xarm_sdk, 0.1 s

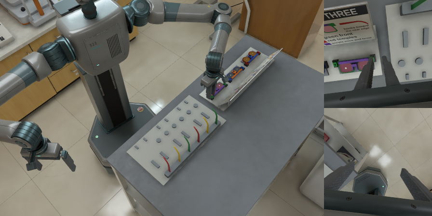R 503 -468 266, 0 0 -100, -64 -77 0, 128. L 510 357 67, 0 0 -100, 17 -99 0, 24. Base. Camera 1179 -359 1316, -50 30 -81, 59 80 -7
right.set_servo_cartesian([503.1, -467.9, 265.9, -179.9, 0.2, -40.0])
right.set_gripper_position(850)
left.set_servo_cartesian([509.7, 356.9, 66.7, -179.9, -0.3, 9.7])
left.set_gripper_position(161)
base.move(0.0, 0.0, 0.0)

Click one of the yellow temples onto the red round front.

right.set_servo_cartesian([502.9, -468.0, 266.1, -179.8, 0.2, -40.0])
left.set_servo_cartesian([543.1, 287.4, 66.8, -179.9, -0.3, 9.7])
base.move(-0.1, -0.1, 0.0)
